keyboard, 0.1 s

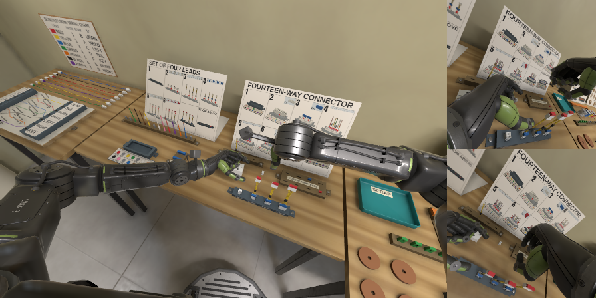R 164 457 346, 0 100 -1, 37 1 93, 7, tips 18 31 106, 18 63 108, 6 44 74, -10 40 66, -22 39 60. L 73 512 357, 91 32 -26, -28 0 -96, 42, tips 15 -4 125, 15 -79 126, 6 -44 74, -10 -40 66, -21 -39 59. Base. Head 6 49. Camera 1426, 0 75 66, 100 0 0

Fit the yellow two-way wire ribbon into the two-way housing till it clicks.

R> x1 L> a1 r3 w10 i1 j4 x15 thumb 0 -4 0 index 0 4 0
